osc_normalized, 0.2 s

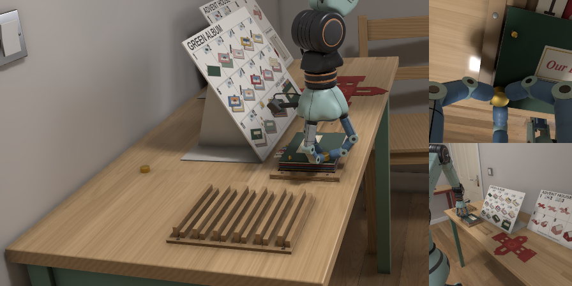R 336 383 33, 0 1 -100, -32 -95 -1, 15, tips 0 -17 131, 14 6 132, -13 7 132. Base. Camera 108 1459 503, 36 -86 -35, -93 -35 -11

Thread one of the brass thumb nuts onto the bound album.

[0.001, 0.000, -0.004, -0.005, -0.002, -0.121, 0.76, 0.000, -0.052, 0.024, 0.068, 0.040, 0.038, -0.063, 0.046, 0.038, 0.000, 0.000, 0.000]
